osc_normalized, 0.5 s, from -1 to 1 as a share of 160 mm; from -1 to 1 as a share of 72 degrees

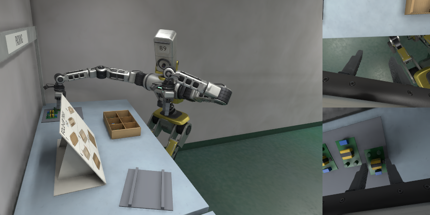R 508 -590 32, 10 -7 -99, -51 -86 1, 40. L 340 220 211, 0 0 -100, -71 -71 0, 60. Base. Camera 1182 757 615, -77 -52 -36, -59 80 9

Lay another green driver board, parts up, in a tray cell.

[-0.006, -0.002, -0.054, 0.000, -0.004, -0.002, 1.00, 0.000, 0.000, 0.000, 0.000, 0.000, 0.000, -0.09, 0.000, 0.000, 0.000]
